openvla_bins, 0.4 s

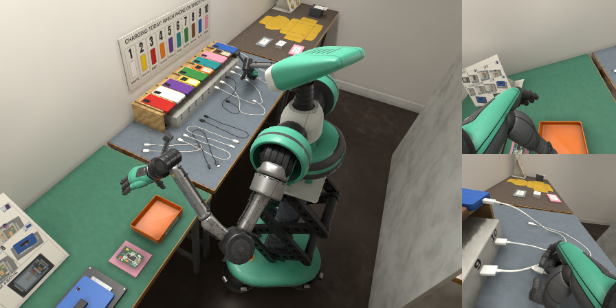R 91 -483 1859, -35 39 85, 73 -45 51, 12, tips 17 28 106, 17 66 108, 6 44 74, -10 40 66, -21 39 60. L -294 108 1003, -6 56 83, 100 6 3, 96, tips 15 12 123, 21 -106 124, 4 -106 125, -13 -107 122, -28 -104 102. Base. Camera 1014, 6 -70 -72

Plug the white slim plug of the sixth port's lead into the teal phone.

138 133 129 128 129 129 22 128 129 128 128 126 127 127 128 128 128 128 129 129 128 128 128 128 128 128 128 128 255 128 128 128 128 128 128 128 128 128 128 128 128 128 128 128 128 128 128
